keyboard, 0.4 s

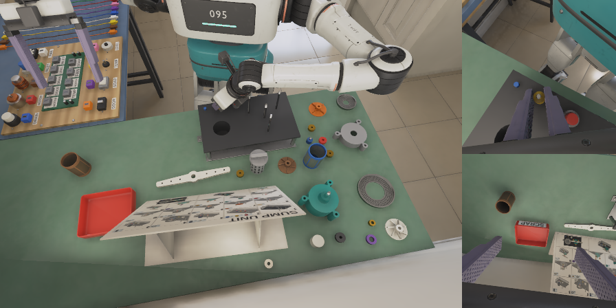R -414 448 435, 5 88 -48, 99 0 12, 128. L -65 678 530, -38 86 35, 68 0 73, 19. Base. Camera 1572, -3 90 44, 100 3 0

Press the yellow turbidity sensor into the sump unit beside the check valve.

L> d1 f5 s1 x18
